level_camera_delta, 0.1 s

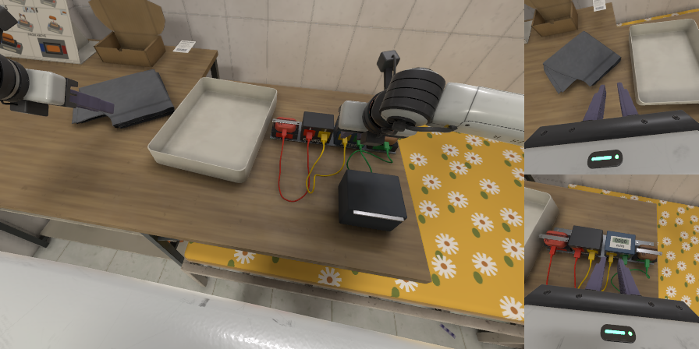R 224 394 405, 10 81 58, 98 0 -17, 28. L -373 330 428, 12 77 63, 98 0 -19, 28. Base. Head 11 54. Camera 491, 0 81 58, 100 0 0

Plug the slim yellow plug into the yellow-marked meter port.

R498465490500500500500 L500500500 B500500500
